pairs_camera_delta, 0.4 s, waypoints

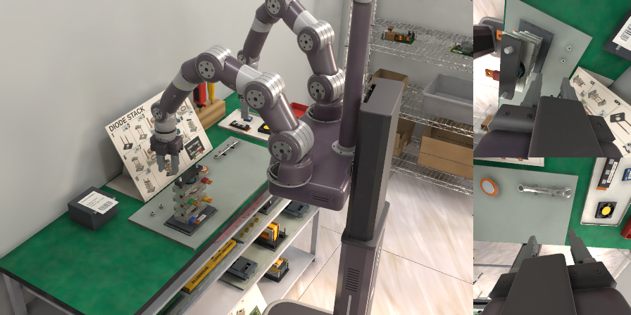R 42 -175 2302, 0 83 56, 30 -53 79, 63. L -223 36 2002, 0 83 55, -93 -20 30, 39. Base. Camera 1324, 0 -83 -55

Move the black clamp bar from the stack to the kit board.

R: position x=+0 y=+0 z=+0 rotation rx=+0.1 ry=+0.0 rz=+0.0 | L: position x=+51 y=-32 z=-52 rotation rx=-0.4 ry=+6.6 rz=+3.8 | base forward=+0 left=+0 turn_left=+0.0
